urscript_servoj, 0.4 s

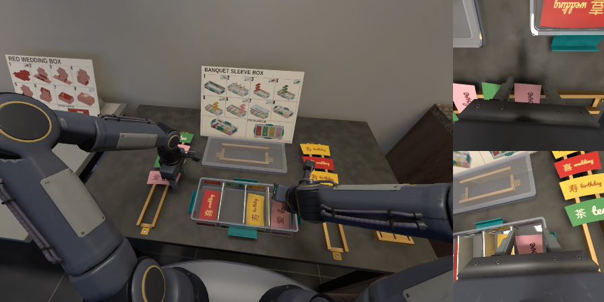R joints -8 14 13 140 -98 26 111, 389 -134 78, 55 7 -83, -5 -99 -12, 58. L joints 19 29 20 110 -41 50 -66, 427 242 27, 0 0 -100, -100 8 0, 63. Torso joints 444. Base. Camera 49 11 654, 65 9 -76, 13 -99 0
servoj([-0.1377, 0.2473, 0.2186, 2.4512, -1.7188, 0.4554, 1.9345]) # right
rq_move(121) # right
servoj([0.3340, 0.5109, 0.3574, 1.9244, -0.7180, 0.8649, -1.1540]) # left
rq_move(110) # left
set_torso([0.444])
set_base([0.000, 0.000, 0.0000])

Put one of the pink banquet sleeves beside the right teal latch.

servoj([-0.1384, 0.2475, 0.2180, 2.4471, -1.7081, 0.4548, 1.9235]) # right
rq_move(87) # right
servoj([0.3424, 0.5110, 0.3604, 1.9247, -0.7105, 0.8596, -1.1644]) # left
rq_move(128) # left
set_base([0.000, 0.000, -0.0001])
